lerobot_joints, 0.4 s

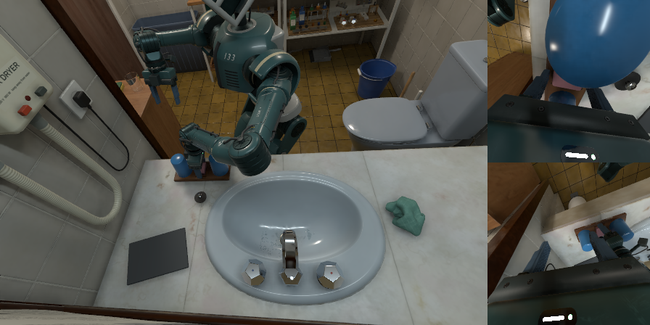R joints 91 33 -67 122 93 -98 40, 369 -58 234, 18 20 -96, -75 66 -1, 76. L joints 100 46 -117 123 79 -64 44, 385 158 35, 11 -8 -99, 56 83 0, 70. Torso joints 341. Base. Camera 399 752 787, -19 -55 -81, -85 50 -15
{"right_j1.pos": 90.9, "right_j2.pos": 32.5, "right_j3.pos": -66.6, "right_j4.pos": 121.8, "right_j5.pos": 92.9, "right_j6.pos": -98.2, "right_j7.pos": 40.3, "right_grip.pos": 69, "left_j1.pos": 100.0, "left_j2.pos": 46.5, "left_j3.pos": -117.1, "left_j4.pos": 123.2, "left_j5.pos": 79.1, "left_j6.pos": -64.1, "left_j7.pos": 44.4, "left_grip.pos": 64, "t1.pos": 341.4, "forward.pos": 0.0, "left.pos": 0.0, "turn_left.pos": 0.0}

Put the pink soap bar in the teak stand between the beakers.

{"right_j1.pos": 91.0, "right_j2.pos": 32.5, "right_j3.pos": -66.5, "right_j4.pos": 121.7, "right_j5.pos": 93.0, "right_j6.pos": -98.3, "right_j7.pos": 40.3, "right_grip.pos": 69, "left_j1.pos": 104.6, "left_j2.pos": 47.3, "left_j3.pos": -116.1, "left_j4.pos": 124.6, "left_j5.pos": 84.1, "left_j6.pos": -66.2, "left_j7.pos": 43.2, "left_grip.pos": 64, "t1.pos": 340.5, "forward.pos": -0.1, "left.pos": 0.2, "turn_left.pos": 0.0}
